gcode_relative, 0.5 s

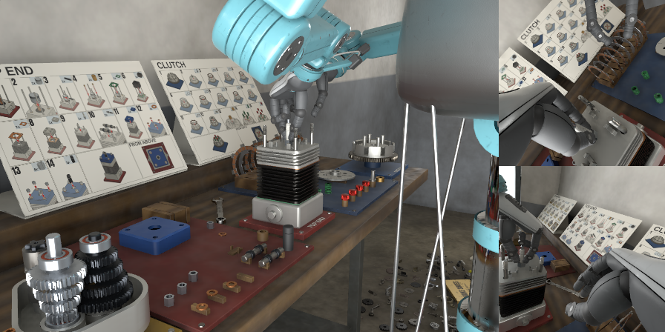R 515 -30 210, -32 39 -86, 52 84 19, 21, tips 15 29 125, 21 65 125, 4 65 125. L 413 110 180, 1 0 -100, -100 -8 -1, 0, tips 15 -36 124, 16 -54 125, 6 -45 63. Base. Camera -312 704 340, 80 -55 -23, -57 -82 -1

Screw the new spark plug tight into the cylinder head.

T1 G91 G1 X0.0 Y0.0 Z0.0 A0.0 B0.0 C0.0 S20.7
T2 G91 G1 X0.3 Y-0.1 Z0.2 A-0.2 B-0.1 C-13.4 S0.0
T2 M100 (index) 0.5 0.8 -1.6
